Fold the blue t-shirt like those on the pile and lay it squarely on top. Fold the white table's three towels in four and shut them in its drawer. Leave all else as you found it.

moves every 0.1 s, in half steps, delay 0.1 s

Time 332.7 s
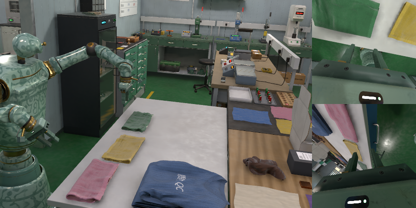C519 R392665565562574527422560514039e297617513 L462656693500600500479500402054e405586734

R501510504
R502518509500498497500
R506532513500500494500
R507544518499500493500
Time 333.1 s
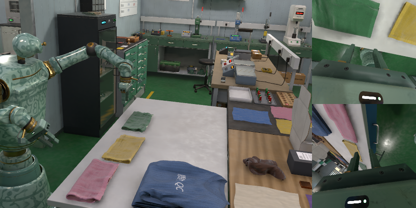C519 R393667566562573527422561514030e298618513 L462656693500600500479500402054e405586734

R507554523499500493500
R508560525499500493500
R508564525501500492500
R508566525499500490500
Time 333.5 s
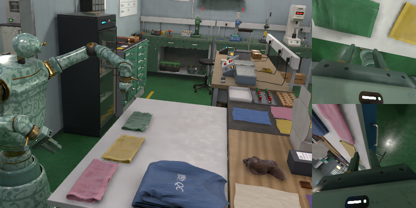C519 R394678570566570527425565514030e304620512 L462656693500600500479500402054e405586734

R506566526499500490500
R509564526498500491500
R509564526499500493500
R509562526501500492500e546542511
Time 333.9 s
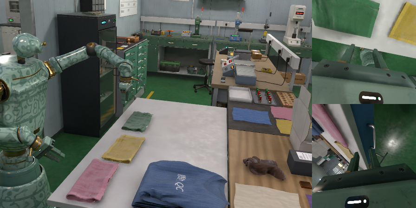C519 R396692575570566527429569513030e314626512 L462656693500600500479500402054e405586734

R509562526499500490500e543546514
R509562526499500490500e540550516
R509564526499500490500
R509562526501500492500
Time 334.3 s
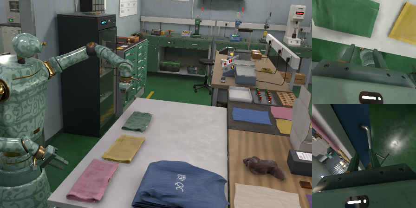C519 R399706581574562527434574513030e323636514 L462656693500600500479500402054e405586734

R517552523500500494500
R523540518
R524528513499500498500
R519518510
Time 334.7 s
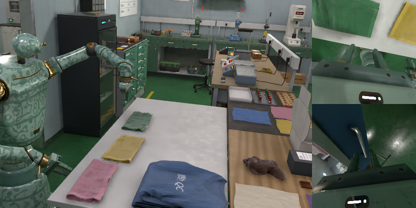C519 R402717585576558527437576513030e329646519 L462656693500600500479500402054e405586734

R510508505
R503500500
R500498500
hold
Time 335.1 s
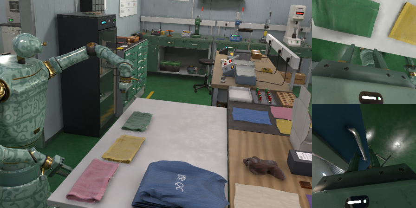C519 R405720587577558527437577513030e332648520 L462656693500600500479500402054e405586734

hold
R504502502
R510506505
R519510507
R525514508
